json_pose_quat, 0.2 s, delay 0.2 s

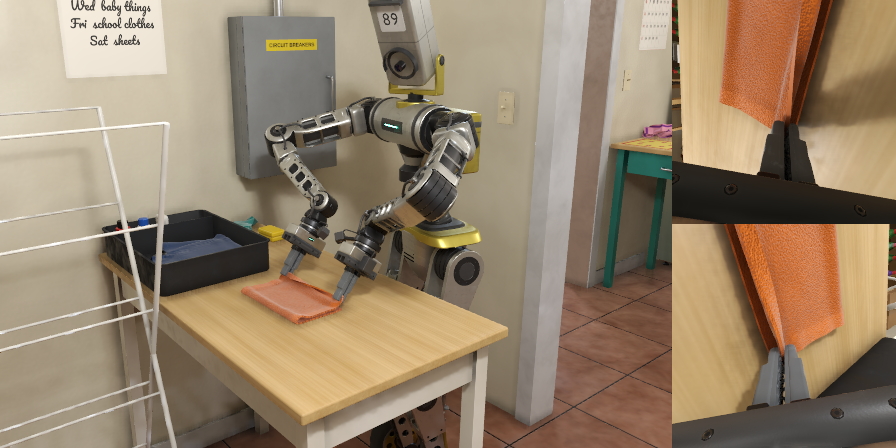R 418 -3 32, 59 16 -80, 77 20 61, 4. L 353 207 32, 59 16 -79, -77 -20 -61, 3. Base. Camera 901 1529 631, -36 -89 -28, -92 38 -1
{"right": {"position": [0.418, -0.003, 0.032], "rotation": [0.195, 0.579, 0.750, 0.254], "gripper": 0.004}, "left": {"position": [0.353, 0.207, 0.032], "rotation": [0.256, -0.749, 0.578, -0.196], "gripper": 0.003}, "base": [0.000, 0.000, 0.000]}

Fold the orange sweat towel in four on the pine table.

{"right": {"position": [0.418, -0.004, 0.031], "rotation": [0.199, 0.577, 0.749, 0.259], "gripper": 0.016}, "left": {"position": [0.353, 0.208, 0.030], "rotation": [0.260, -0.750, 0.574, -0.200], "gripper": 0.016}}
